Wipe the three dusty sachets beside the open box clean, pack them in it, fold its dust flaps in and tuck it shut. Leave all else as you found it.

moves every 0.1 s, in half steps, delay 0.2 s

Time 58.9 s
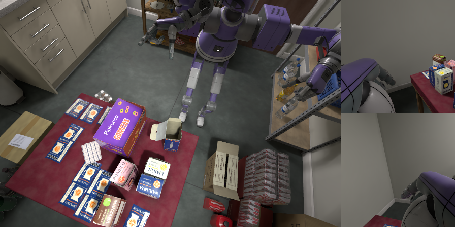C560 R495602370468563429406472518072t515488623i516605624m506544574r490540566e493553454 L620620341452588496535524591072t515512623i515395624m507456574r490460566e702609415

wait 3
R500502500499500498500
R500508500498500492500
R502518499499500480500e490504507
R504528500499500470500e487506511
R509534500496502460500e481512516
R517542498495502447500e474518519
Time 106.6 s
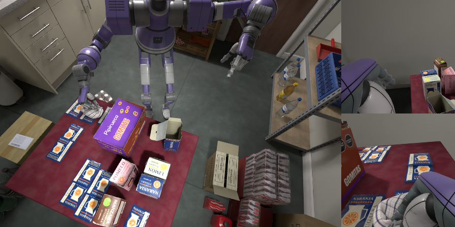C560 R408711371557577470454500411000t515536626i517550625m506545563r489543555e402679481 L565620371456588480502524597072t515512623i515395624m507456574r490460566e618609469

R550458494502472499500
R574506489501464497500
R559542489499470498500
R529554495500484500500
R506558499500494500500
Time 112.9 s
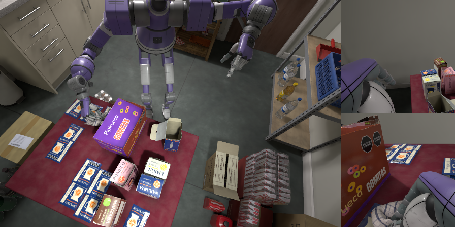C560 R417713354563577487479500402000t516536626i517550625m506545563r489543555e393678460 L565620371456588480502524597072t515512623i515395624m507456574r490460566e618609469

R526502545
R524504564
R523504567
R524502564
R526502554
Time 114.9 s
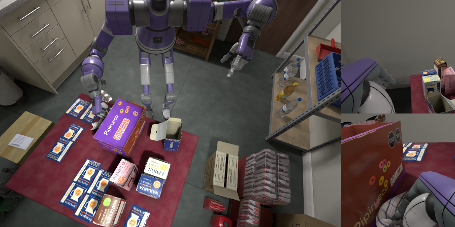C560 R431713360561577484474500403000t516536626i517550625m506545563r489543555e400683464 L565620371456588480502524597072t515512623i515395624m507456574r490460566e618609469

R483458530e486482527
R457440512e466470508
R438434501e454462497
R429432496e454460491
R432436497e458464491
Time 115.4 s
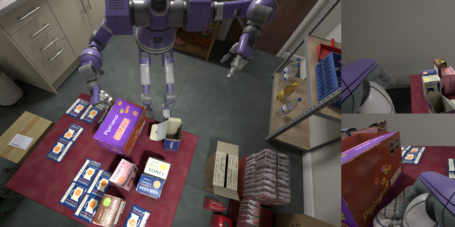C560 R427704368561577484475500403000t515536626i517550625m506545563r489543555e398679474 L565620371456588480502524597072t515512623i515395624m507456574r490460566e618609469

R457458498e475478494
R482484500
R497498499
hold
hold
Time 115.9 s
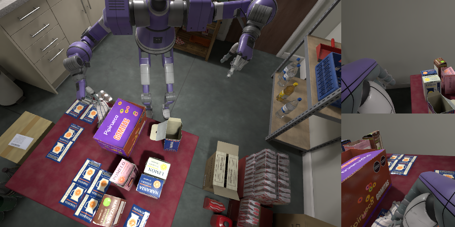C560 R416693368562577484475500403000t515536626i517550625m506545563r489543555e389672472 L565620371456588480502524597072t515512623i515395624m507456574r490460566e618609469

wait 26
R500466500
R500430500
R500412500
R500414500
R500414500
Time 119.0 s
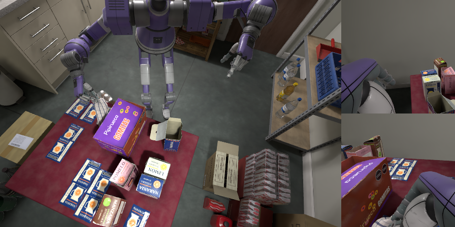C560 R416684368561577484475500403000t515536626i517550625m506545563r489543555e387670471 L565620371456588480502524597072t515512623i515395624m507456574r490460566e618609469

R500416500
R500414500
R500420500
R500450500
R502480499
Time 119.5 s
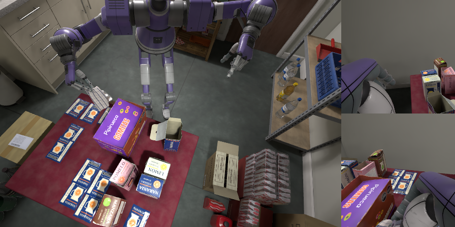C560 R416661368561577484475500403000t515536626i517550625m506545563r489543555e380662464 L565620371456588480502524597072t515512623i515395624m507456574r490460566e618609469

hold
R500500500
hold
hold
hold
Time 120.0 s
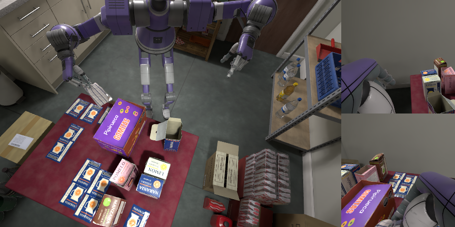C560 R416657368562577484475500403000t515536626i517550625m506545563r489543555e378660462 L565620371456588480502524597072t515512623i515395624m507456574r490460566e618609469

hold
hold
R498502496
R496502487e500502487
R492504475e501504475
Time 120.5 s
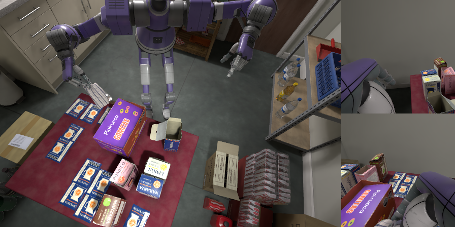C560 R416657368562577484475500403000t515536626i517550625m506545563r489543555e378660462 L565620371456588480502524597072t515512623i515395624m507456574r490460566e618609469

R492506464e501506466
R489508454500502500500e502506457
R489510445e503506450
R489512436e504506445
R493512430e508506438
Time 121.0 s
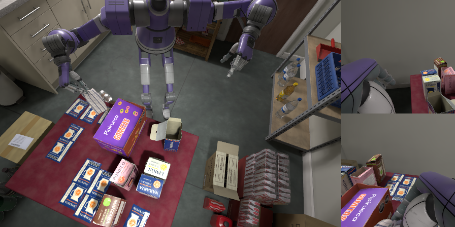C560 R414658359562577484475500403000t515536626i517550625m506545563r489543555e378661455 L565620371456588480502524597072t515512623i515395624m507456574r490460566e618608469

R496512427e511506435
R499514423500498500500e514504431
R502514421e517502430
R504510420497498499500e520498431
R505508422e523496431
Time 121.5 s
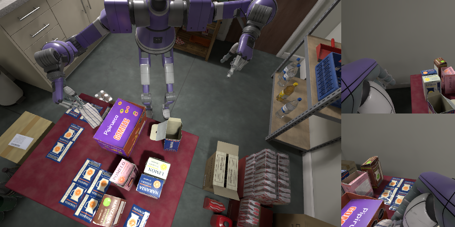C560 R412662340562577486476501403000t515536626i517550625m506545563r489543555e380662438 L565620371456588480502524597072t515512623i515395624m507456574r490460566e618608469

R506506424498498501500
R507504426
R505500431
R502498439499500498500e520482448
R499494447e514478455
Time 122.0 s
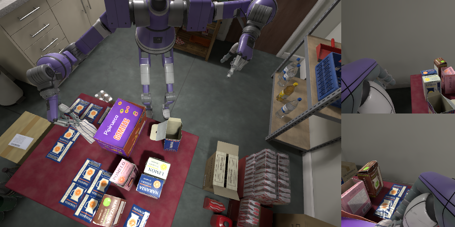C560 R413663321562577487478500402000t515536626i517550625m506545563r489543555e385659420 L565620371456588480502524597072t515512623i515395624m507456574r490460566e618608469

R497494457e511478464
R498494468e509484473
R498494477e506488484
R498496487
hold
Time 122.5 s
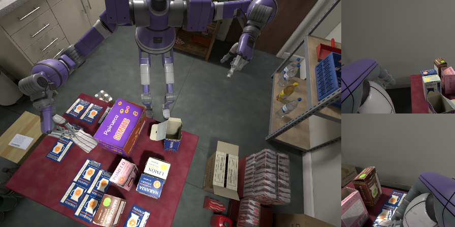C560 R413662309563576487479501402000t515536626i517550625m506545563r489543555e389654409 L565620371456588480502524597072t515512623i515395624m507456574r490460566e618608469

hold
hold
hold
hold
hold
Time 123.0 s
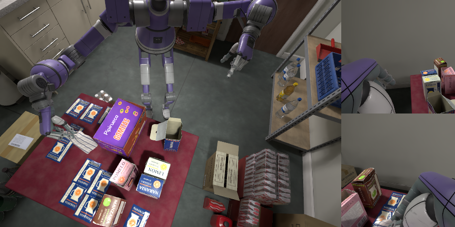C560 R413662308563576486478500402000t515536626i517550625m506545563r489543555e389653408 L565620371456588480502524597072t515512623i515395624m507456574r490460566e618609469

R499522498
R499546498
R500560500
R500556500
R501556502
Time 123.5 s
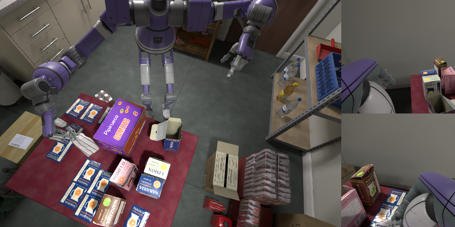C560 R413668308563576486478500402000t515536626i517550625m506545563r489543555e390655409 L565620371456588480502524597072t515512623i515395624m507456574r490460566e618609469

R500554500
R500556500
R500554500
R500556500
R500556500
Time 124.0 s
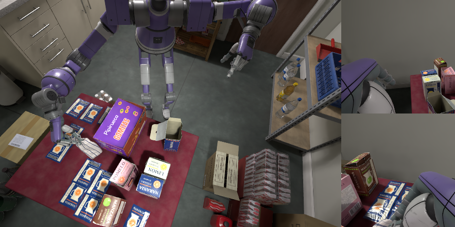C560 R413682308563576486478500402000t515536626i517550625m506545563r489543555e392661411 L565620371456588480502524597072t515512623i515395624m507456574r490460566e618609469

R500556500
R500556500
R500556500
R500556500
R500554500
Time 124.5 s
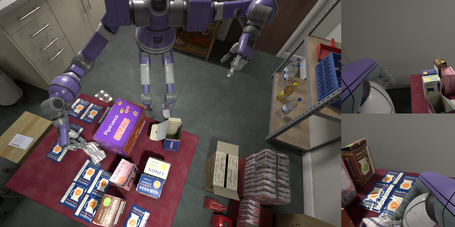C560 R413697308563576486478500402000t515536626i517550625m506545563r489543555e395666412 L565620371456588480502524597072t515512623i515395624m507456574r490460566e618609469

R500556500t502522492i504481492
R500548500t500508497i501496498m500500502r501499502
R500540500t499480501i498526503m500499507r501499505
R500524500t499461499i498546501m500500508r501498509
Rt500459498i499546500m500500506r500498508
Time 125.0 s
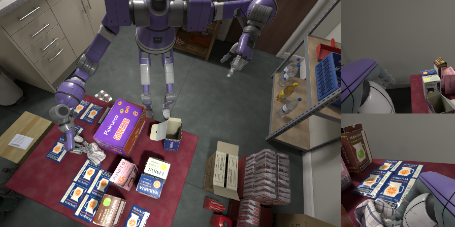C560 R413711308563576486479500402000t515535626i517550625m506545564r490542556e400669411 L565620371456588480502524597072t515512623i515395624m507456574r490460566e618609469

Rt501474498i500532497m500500505r500499505
R500500500t500492499i500516497r500500502
Rt500507501i500501500m500499501r500500499
Rt500516502i500490502m500500497r500500497
Rt500498499i500502499m500500501r500500501
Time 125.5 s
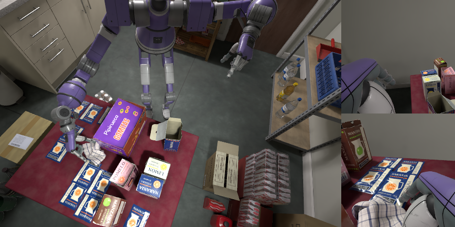C560 R413713308563576486478500402061t515495625i515598626m506544574r490540565e401670411 L565620371456588480502524597072t515512623i515395624m507456574r490460566e618609469

Rt500498499i500503499m500500501
Rt500489499i500509498m500500503
Rm500500501
hold
hold
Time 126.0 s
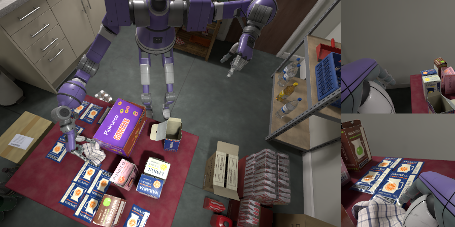C560 R413713308563576486478500402058t515496625i515596627m506544574r490540566e401670411 L565620371456588480502524597072t515512623i515395624m507456574r490460566e618609469

hold
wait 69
R500464500499498503500t500499499i500502499
R498426501498496505500t500503500i500498500
R498408510492488515500i500498500
R500418522483476526500t500504500
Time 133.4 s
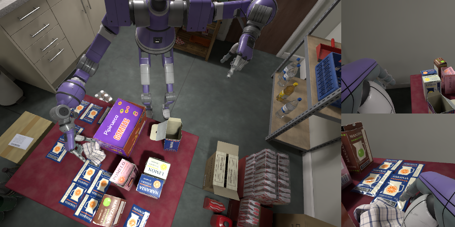C560 R413708308562577486479499402062t515494625i515599626m506544574r490540566e400670411 L565620371456588480502524597072t515512623i515395624m507456574r490460566e618609469

R497444539480468532500
R493468554479466535500
R489486565479466535500t500499500i500507498
R489490570477466535500t500505501i500503500m500500499r500500499e452484567
R489494570477466535500t499500500i500507498m500499500r500499500
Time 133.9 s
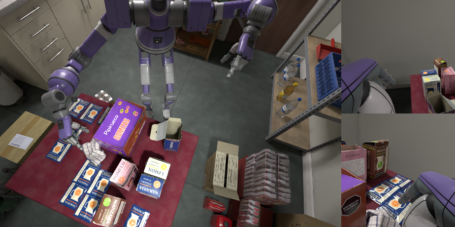C560 R411693317544589486505482402055t515499625i516593627m506544574r490540566e390665419 L565620371456588480502524597072t515512623i515395624m507456574r490460566e618609469

R490496571479466535500i500502499m500499500r500499500
R490498571479466535500t500498499i500499499m500500501r500500501
R491498573479466535500t500504500i499495501m500501499r500501499
R489500574478466537500t500499500i499500500m500501500r500501500
R487502575480466536500t500499500i500500499
